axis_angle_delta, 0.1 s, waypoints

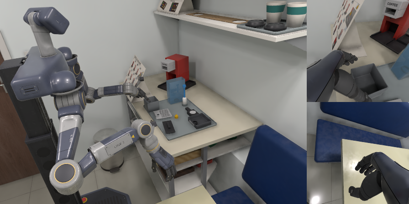R 365 -403 114, -22 11 -97, 79 -56 -25, 44, tips 15 17 124, 21 76 126, 4 77 125, -12 77 122, -27 79 109. L 533 298 105, 63 0 -78, -1 -100 0, 96, tips 15 12 123, 21 -106 124, 4 -106 125, -13 -107 122, -28 -104 102. Base. Camera 160 -1044 827, 26 84 -48, 93 -35 -9

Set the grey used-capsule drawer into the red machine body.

right position: 0.0 -0.1 0.0; rotation: 0.02 -0.99 0.15 0.2; gripper: 4.5; thumb: 0.0 0.0 0.0; index: 0.0 0.1 0.0; middle: 0.0 0.1 0.1; ring: 0.0 0.0 0.0; little: 0.0 0.0 0.0
left position: 0.9 -0.1 -2.7; rotation: 0.31 0.44 -0.84 0.7
base: 0.0 0.0 0.0
